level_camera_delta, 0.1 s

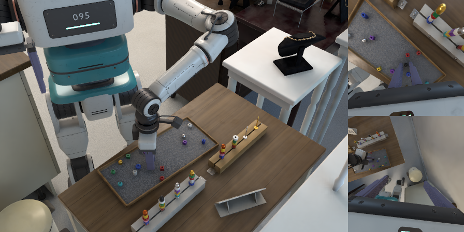R -378 582 643, 0 100 0, -95 0 -30, 128. L -72 938 712, 0 100 0, -1 0 -100, 22. Camera 966, 0 72 70, 100 0 0

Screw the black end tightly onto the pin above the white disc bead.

R500500500500500500500 L500509500
